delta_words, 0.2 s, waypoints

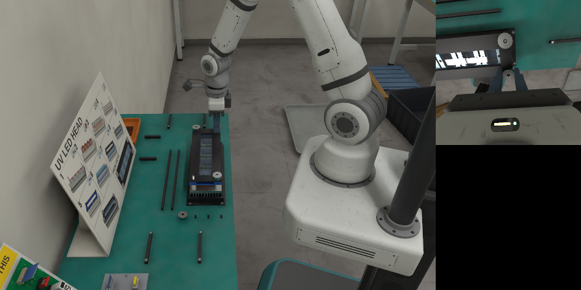R -9 702 1006, 0 100 0, -1 0 100, 24. Base. Camera 1600, 0 61 79, 100 1 0

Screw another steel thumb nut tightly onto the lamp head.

R up 1 ccw 40 open 11 B501500500
